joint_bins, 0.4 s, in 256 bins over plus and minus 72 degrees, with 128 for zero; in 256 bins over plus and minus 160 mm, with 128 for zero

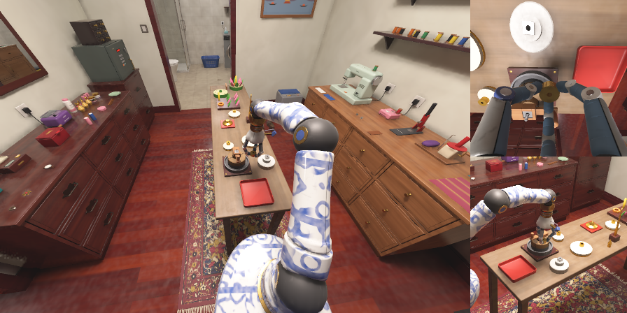R joints 15 43 32 75 -22 70 -139, 584 43 944, 0 1 -100, -92 39 1, 26, tips 0 -20 146, 18 11 146, -19 11 146. Torso joints 478. Base. Head -1 46. Camera -12 150 1508, 71 -1 -70, -2 -100 0

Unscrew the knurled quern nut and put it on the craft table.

140 123 119 152 132 105 147 21 128 128 128 128 128 128 128 128 128 128 128 128 128 128 128
